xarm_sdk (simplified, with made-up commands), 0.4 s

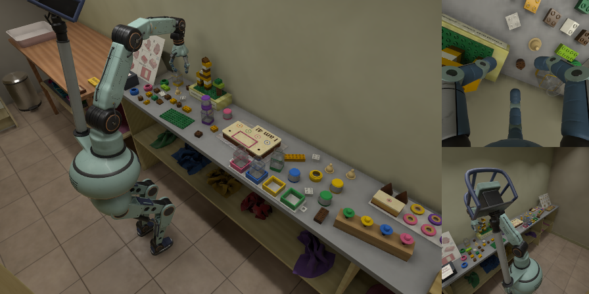R 518 169 182, 0 -1 -100, 1 100 -1, 61, tips 0 -38 147, 34 19 146, -33 19 147. Base. Camera -312 -1220 1001, 45 59 -67, 76 -64 -5
arm.set_servo_cartesian([518.2, 168.9, 181.5, -179.6, -0.2, 179.4])
arm.set_gripper_position(362)
arm.move_thumb(0.0, -38.3, 146.5)
arm.move_index(33.5, 19.1, 146.2)
arm.move_middle(-33.0, 18.8, 146.7)
base.move(0.0, 0.0, 0.0)

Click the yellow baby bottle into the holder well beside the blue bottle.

arm.set_servo_cartesian([543.3, 268.7, 170.9, -180.0, -0.1, 179.4])
arm.set_gripper_position(365)
arm.move_thumb(0.0, -38.6, 146.6)
arm.move_index(33.9, 18.9, 147.0)
arm.move_middle(-33.2, 18.8, 146.7)
base.move(-0.1, -0.2, 0.0)
